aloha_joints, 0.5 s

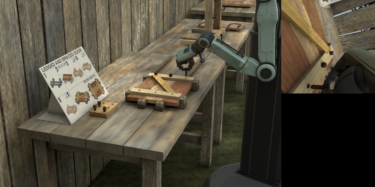R joints 67 -12 133 -26 -80 -20, 130 -400 120, -53 -23 -82, 42 -90 -2, 1, tips 19 43 148, 21 73 150, 8 54 76, -13 51 68. Torso joints 670. Base. Camera 2073 911 870, -71 -60 -36, -64 77 -1
[1.167, -0.208, 2.323, -0.459, -1.401, -0.344, 0.01, 0.019, 0.043, 0.148, 0.021, 0.073, 0.150, 0.008, 0.054, 0.076, -0.013, 0.051, 0.068, 0.670, 0.000, 0.000, 0.000]

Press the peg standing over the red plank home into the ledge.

[0.931, -0.180, 2.192, -0.892, -1.488, -0.003, 0.00, 0.023, 0.066, 0.140, 0.025, 0.051, 0.142, 0.008, 0.054, 0.076, -0.013, 0.051, 0.068, 0.670, 0.000, 0.000, 0.000]
